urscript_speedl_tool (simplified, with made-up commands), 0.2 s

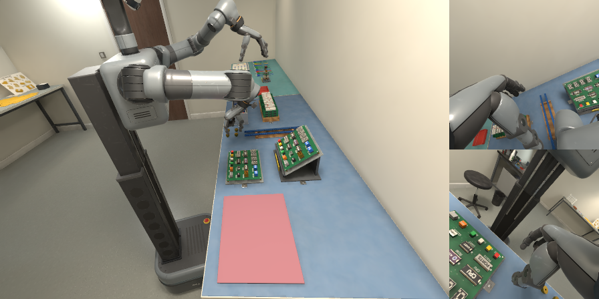R -16 519 945, -1 100 0, -100 0 -8, 32, tips 16 13 123, 27 80 125, 6 44 75, -13 40 66. L 110 187 1021, 0 100 0, -98 0 -22, 96, tips 17 13 122, 29 -106 123, 6 -107 125, -18 -107 121. Base. Camera 1509, -7 56 83, 99 12 0

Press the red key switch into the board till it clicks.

right: speedl(in_tool([-0.060, -0.012, 0.000, -0.02, -0.01, -0.75]), a=5)
right: rq_move(171)
right: set_thumb([0.000, 0.000, 0.000])
right: set_index([0.000, 0.000, 0.000])
right: set_middle([0.000, 0.000, 0.000])
right: set_ring([0.000, 0.000, 0.000])
left: speedl(in_tool([0.000, 0.000, 0.000, 0.00, 0.00, 0.00]), a=5)
left: rq_move(0)
left: set_thumb([0.000, 0.000, 0.000])
left: set_index([0.000, 0.000, 0.000])
left: set_middle([0.000, 0.000, 0.000])
left: set_ring([0.000, 0.000, 0.000])
set_base([0.000, 0.000, 0.00])
